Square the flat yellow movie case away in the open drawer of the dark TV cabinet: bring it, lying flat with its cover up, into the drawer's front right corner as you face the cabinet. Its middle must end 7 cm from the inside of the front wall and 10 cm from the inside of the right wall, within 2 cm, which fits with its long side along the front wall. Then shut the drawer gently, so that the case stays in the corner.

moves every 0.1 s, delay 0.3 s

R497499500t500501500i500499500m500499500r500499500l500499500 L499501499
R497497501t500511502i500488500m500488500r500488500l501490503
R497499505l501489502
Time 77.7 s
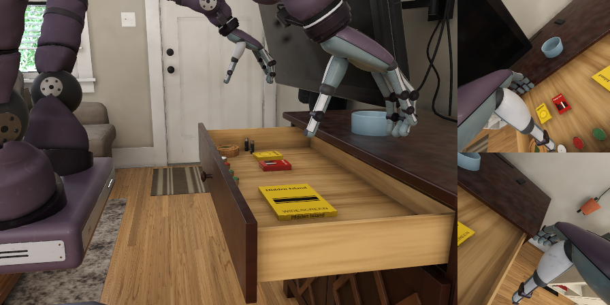C514 R547527393499600502599501516114t515476637i521609641m504609641r487610636l472611618e432436379 L515516543500600500401500484114t515524637i521391641m504391640r487390636l472389618e398438519

R496503514499498500500t500517501i500489500m500488500r500488500l500485501
R495506523499497500500t500514500i500488500m500488500r500488500l500488500
R494509535499495500500t500512500i500488500m500488500r500488500l500488500 L498500500
R493512545499494500500t500508500i500488500m500488500r500488500l500490500
R493514554499492500500i500495500m500495500r500495500l500495500
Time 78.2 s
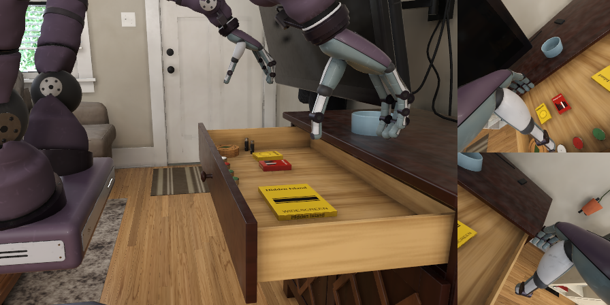C514 R547527395499600501599501517089t515492640i521596641m504596641r488596636l473595621e432436380 L515516543500600500401500485114t515524637i521391641m504391640r487390636l472389618e398438519

R492516559499492501500t500504500i500495500m500495500r500495500l500497500
R492517562500492501500i500496500m500496500r500497500
R492518563500492501500t500502501i500497500m500498500r500497500
R492518563500491501500t500512500i500493499m500496499 L499500499
R492519563499491501500t500503500i500497500m500498500
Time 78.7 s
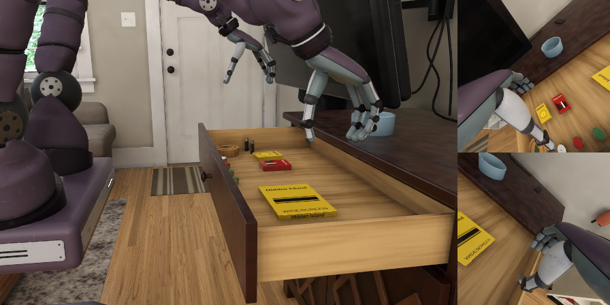C514 R545533415498600499596502527064t515503639i521582641m504582641r488582636l473584621e435436389 L515516543500600500401500485114t515524637i521391641m504391640r487390636l472389618e398438519

R492521562499490501500t500508499i500495499m500496499
R492525560499489501500t500494500i500504501m500501501
R493529556500489501500m500502500
R493534552500490501500i500504500
R494539547500492500500
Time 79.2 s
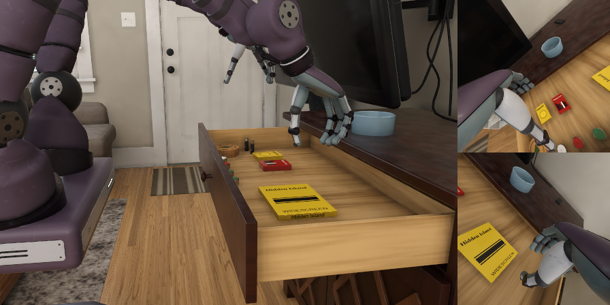C514 R542542445496600497591505541051t515511640i521576640m504577640r488581636l473583621e441440406 L515516543500600500401500485114t515524637i521391641m504391640r487390636l472389618e398438519

R494543543500494500500
R495546537500495500500
R495548532500496500500
R496546525500496500500
R496541519500497500500
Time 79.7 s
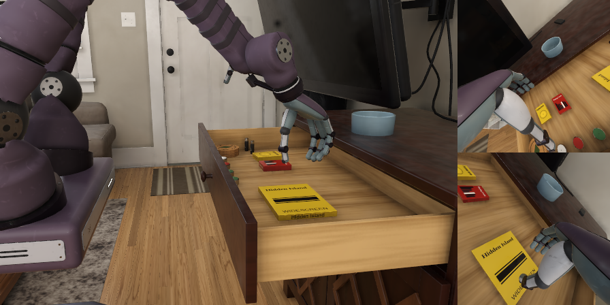C514 R540557464495600496586506551060t515505640i521580640m504580640r488581636l473583621e447447418 L515516543500600500401500485114t515524637i521391641m504391640r487390636l472389618e398438519

R498531512501497500500
R498522507
R498513503
R498506501
hold
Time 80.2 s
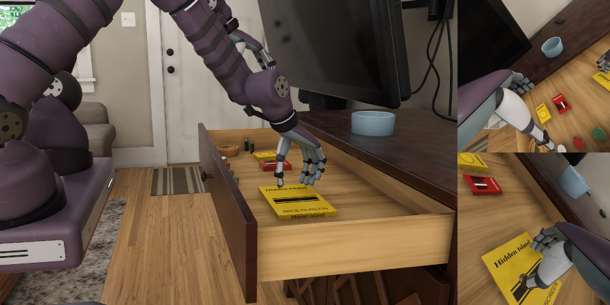C514 R539574474494600496583507556060t515505640i521580640m504580640r488581636l473583621e454456429 L515516543500600500401500485114t515524637i521391641m504391640r487390636l472389618e397438519

hold
hold
hold
hold
R498500498
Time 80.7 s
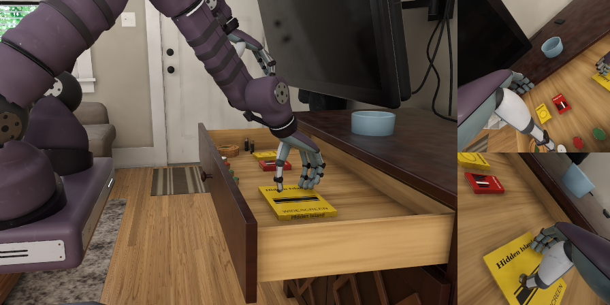C514 R539576474494600496583507556060t515505640i521580640m504580640r488581636l473583621e455458430 L515516543500600500401500485114t515524637i521391641m504391640r487390636l472389618e397438519

hold
hold
hold
R500501500
R502500500
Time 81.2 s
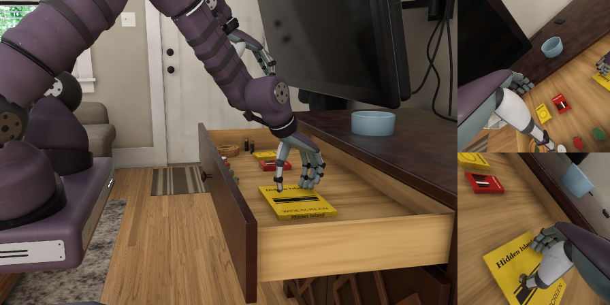C514 R539576474494600496583507556060t515505640i521580640m504580640r488581636l473583621e455458430 L515516543500600500401500485114t515524637i521391641m504391640r487390636l472389618e398438519

R503500501
R504500501
hold
hold
hold
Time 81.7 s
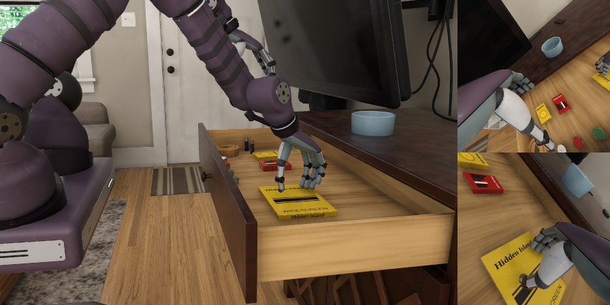C514 R540576475494600496583507556060t515505640i521580640m504580640r488581636l473583621e456458430 L515516543500600500401500485114t515524637i521391641m504391640r487390636l472389618e398438519

hold
hold
hold
R498503499
R498506499
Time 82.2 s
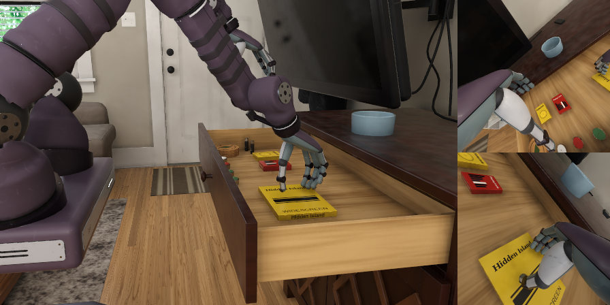C514 R541576475494600496583507556060t515505640i521580640m504580640r488581636l473583621e456459430 L515516543500600500401500485114t515524637i521391641m504391640r487390636l472389618e398438519

R498508499
R499508499
R498506499
R498506498i500501501
Rm500501501
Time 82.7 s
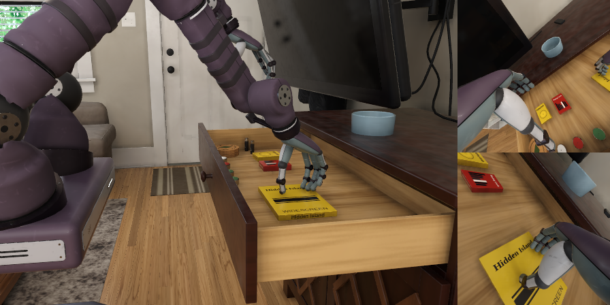C514 R541578475495600497583506556059t515505640i521579640m504579640r488581636l473583621e457460431 L515516543500600500401500485114t515524637i521391641m504391640r487390636l472389618e398438519

hold
hold
Ri500503502
R496506495m500502501
R495506492i500504502
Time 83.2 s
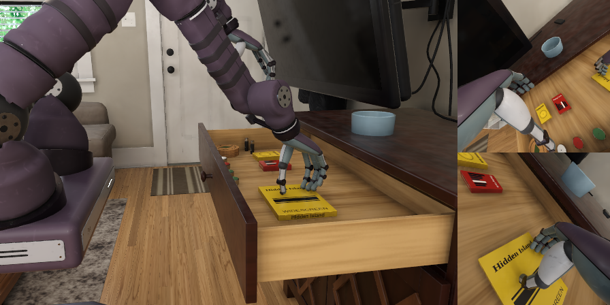C514 R541578475495600497583505556058t515505640i521578640m504579640r488581636l473583621e457460431 L515516543500600500401500485114t515524637i521391641m504391640r487390636l472389618e398438519

R493506485
R492505477
R490505467
R487505460i499498500m500499500
R485505454
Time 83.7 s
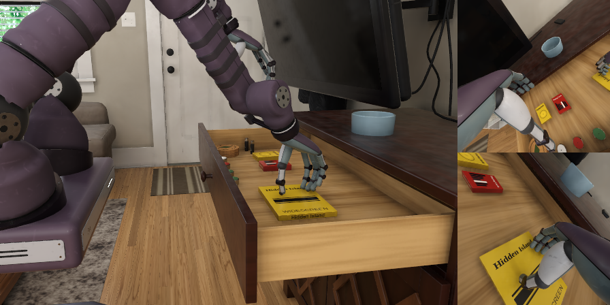C514 R540578472496600498582504557062t515505640i522583641m504580641r488581636l473583621e456458429 L515516543500600500401500485114t515524637i521391641m504391640r487390636l472389618e398438519

R484504451i499496500
R484504450i499496500
R483503449
R483503450i500496499
R483503450
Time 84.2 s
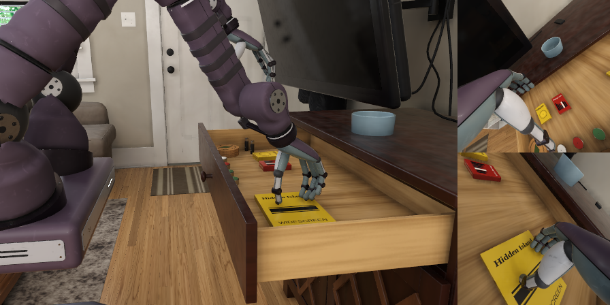C514 R535578454496600498582505556061t515505640i521582641m504580641r488581636l473583621e455452418 L515516543500600500401500485114t515524637i521391641m504391640r487390636l472389618e398438519

R484502451
R484502451i500498500
R485502455
R486503461499500501500
R486503469i500501500m500501500
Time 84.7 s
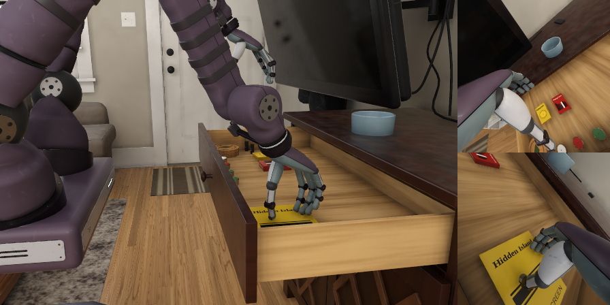C514 R529578434495600497583506556059t515505640i521578640m504579641r488581636l473583621e454447403 L515516543500600500401500485114t515524637i521391641m504391640r487390636l472389618e398438519

R486503477
R487503484m499500500
R489503489
R492503493
Ri499500501
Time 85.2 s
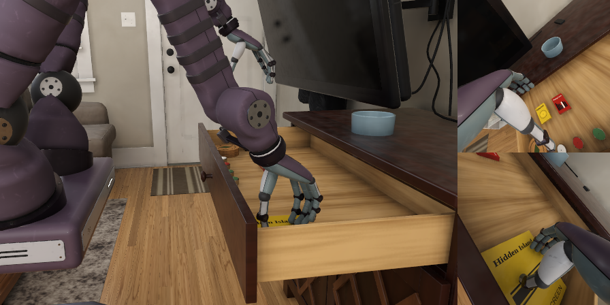C514 R524578422495600497582506556060t515505640i521579640m504580640r488581636l473583621e453445394 L515516543500600500401500485114t515524637i521391641m504391640r487390636l472389618e398438519

hold
hold
Ri500498500m501500500
R498500500500500500500t500493500i500505500m501506500r500506500l500506500
R498498499t500482500i500519500m500518500r500517500l500518500
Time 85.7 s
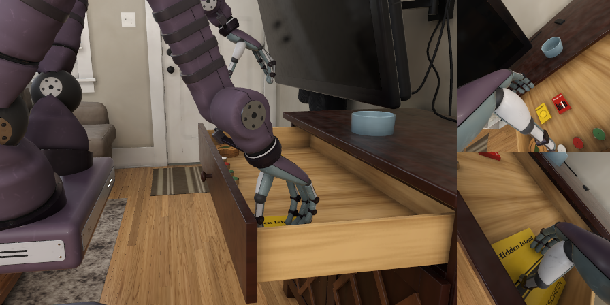C514 R523578421495600497582506556060t515505640i521580641m503580640r488581636l473583621e452444392 L515516543500600500401500485114t515524637i521391641m504391640r487390636l472389618e398438519

R499493499499500501500t500474498i500533499m500528500r500525500l500523499
R500481499t500478497i500531497m500523500r500519499l500517498
R502468500i500513499r500513499
R503454500i500499501r500506500
R501445500i500495502l500501500
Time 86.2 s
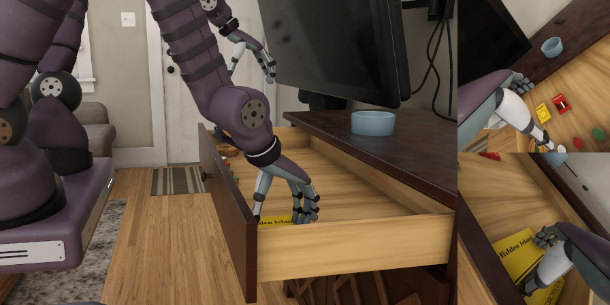C514 R522576420494600497582507556114t515479638i521611640m504606641r487604636l472607620e450443391 L515516543500600500401500485114t515524637i521391641m504391640r487390636l472389618e398438519

R492441496500499500500
R480444489500497499500l500502499
R462459481502493498500i500499500l500502499
R449477474503490496500
R440492470504489496500
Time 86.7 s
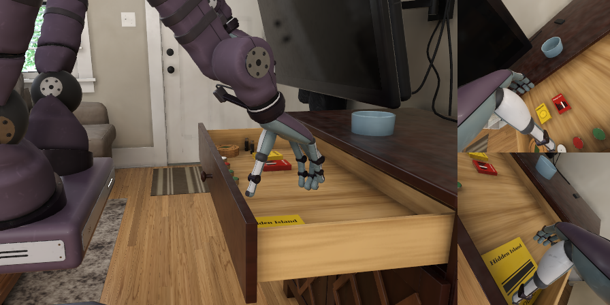C514 R522556420494600497582506557114t515475637i521610641m504610641r487610636l472609619e438438383 L515516543500600500401500485114t515524637i521391641m504391640r487390636l472389618e398438519

R437499468504489496500
R436502468504489496500
R438503469503490496500
R445504473503491497500
R454505477503492499500e474506491
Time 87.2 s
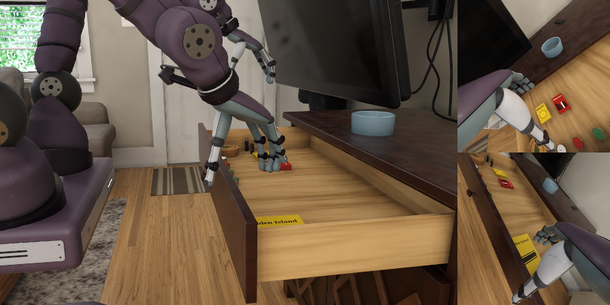C514 R502548408501600501573499568114t515475637i521609641m504610641r487610636l472611618e415437361 L515516543500600500401500485114t515524637i521391641m504391640r487390636l472389618e398438519

R460505480503493499500e484498509
R465509483503493498500e497490522
R469515485504494497500e511486525
R472522487506494497500e528484524
R479530490508496496500e550487514
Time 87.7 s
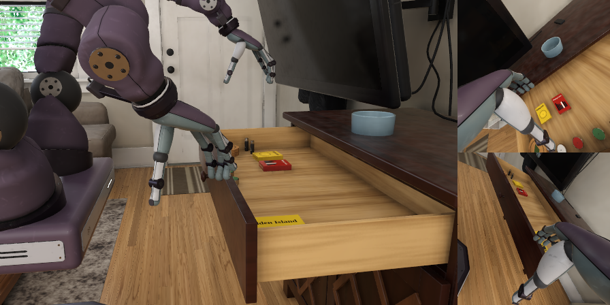C514 R481550397505600506564492577114t515475637i521609641m504610641r487610636l472611618e392442352 L515516543500600500401500485114t515524637i521391641m504391640r487390636l472389618e398438519

R488538493509498495500e574493501
R498545495511499493500e599501491
R504549496511500492500e618513489
R510547497510501492500
R516539498507501493500
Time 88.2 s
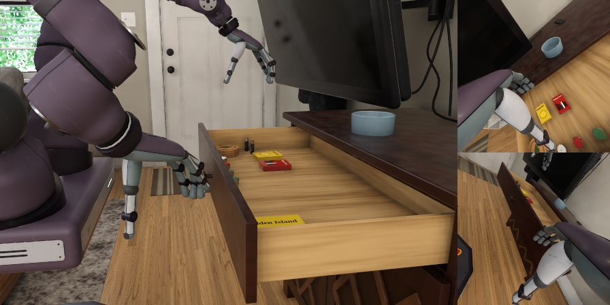C514 R472562394512598518557478579114t515475637i521609641m504610641r487610636l472611618e404438358 L515516543500600500401500485114t515524637i521391641m504391640r487390636l472389618e398438519

R520529501
R523517503
R523508504
R523503504500501499500
R523501504501501499500
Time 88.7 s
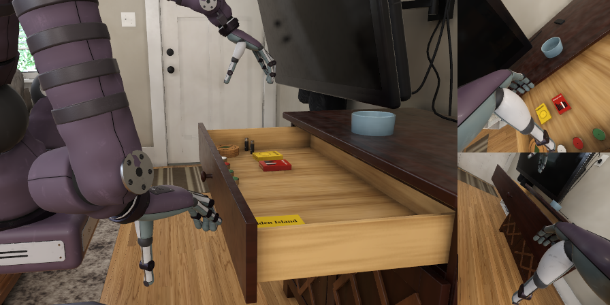C514 R480577394520594528555466576114t515475637i521609641m504610641r487610636l472611618e439446355 L515516542500600500401500485114t515524637i521391641m504391640r487390636l472389618e398438519

R526501505501502498500
R532502506502504498500
R539503507503505497500l500503498
R544503508503506497500l499504498
R548504509504506497500
